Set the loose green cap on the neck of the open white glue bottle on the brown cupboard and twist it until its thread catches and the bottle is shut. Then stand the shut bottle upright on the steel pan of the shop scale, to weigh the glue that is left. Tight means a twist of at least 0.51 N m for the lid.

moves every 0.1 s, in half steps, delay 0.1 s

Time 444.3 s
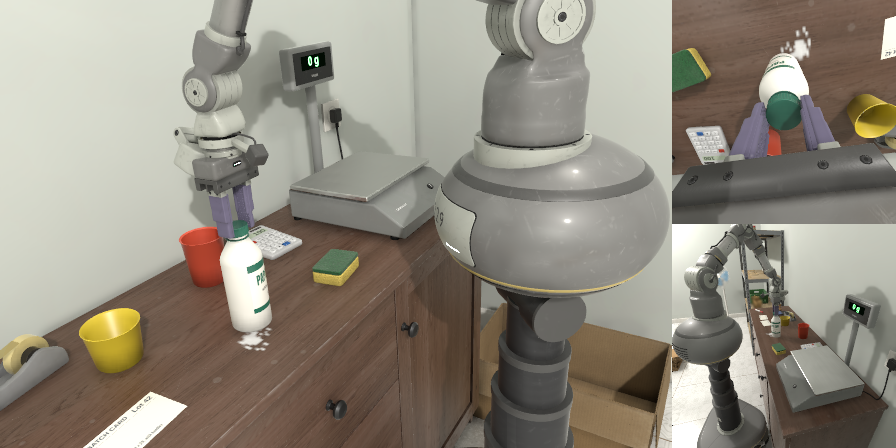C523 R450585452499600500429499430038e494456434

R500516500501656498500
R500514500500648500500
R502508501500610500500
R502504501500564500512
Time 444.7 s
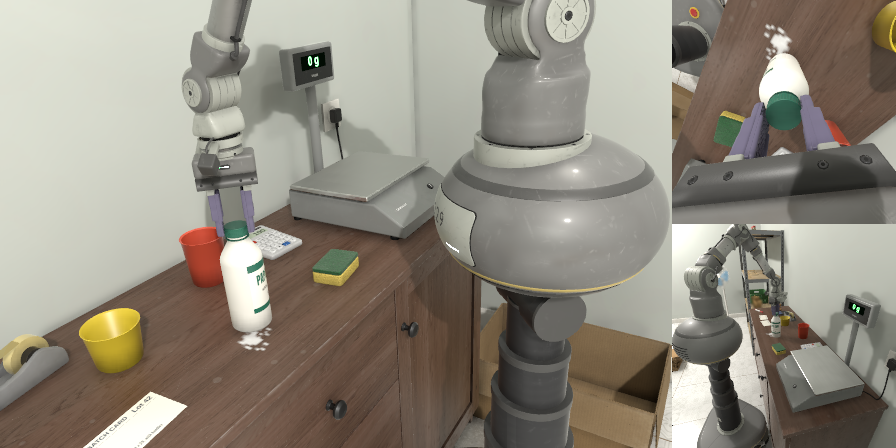C523 R450585452499600500400499493038e494459427

R502502501
hold
hold
R503496500
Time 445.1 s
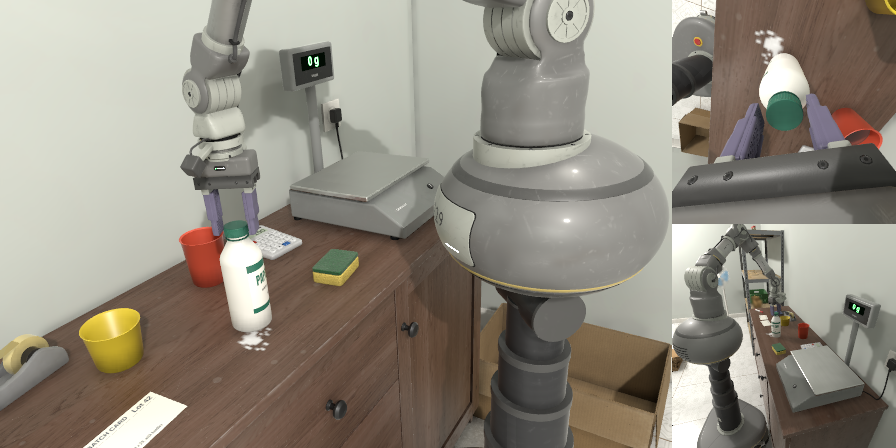C523 R450585453500600500401500512050e494460424

R501480498
R501466498
R500466500
hold
hold
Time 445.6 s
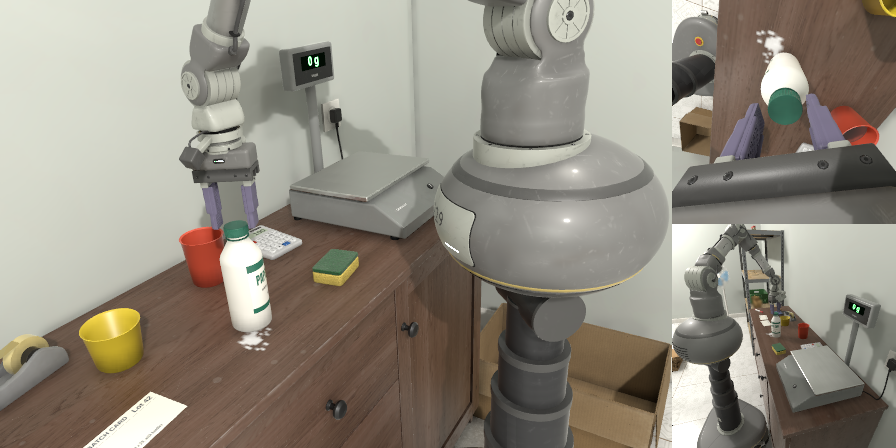C523 R450581452499600500401499512050e496458423

hold
hold
R503498500500500500472
hold
hold
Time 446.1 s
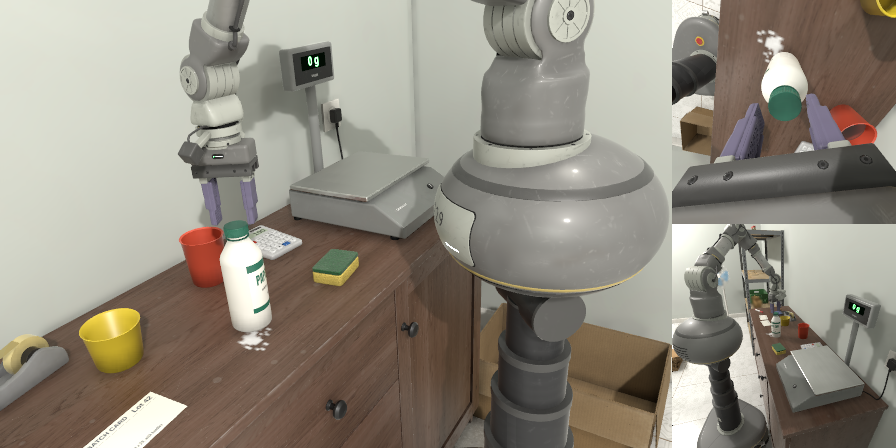C523 R450580452500600500401500512050e496457423

R500500500
hold
hold
R500508500
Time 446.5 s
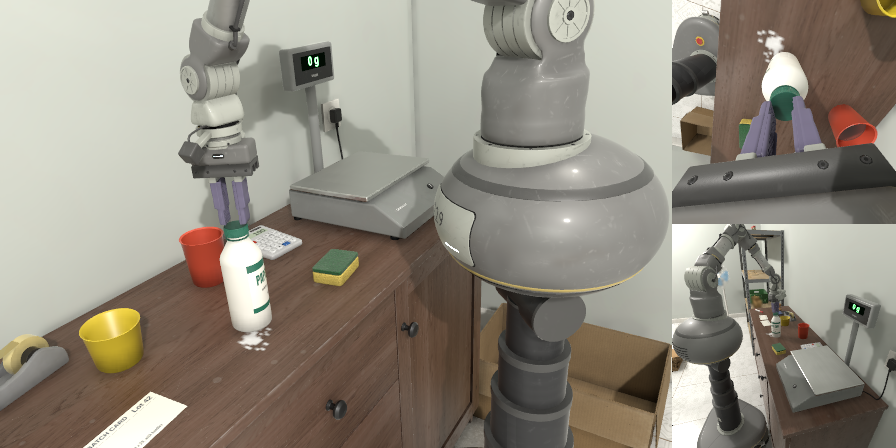C523 R450580452500600500401500511022e496457423

R500520500
R500534500500508500500
R500540500500524500500
R500540500500542500500
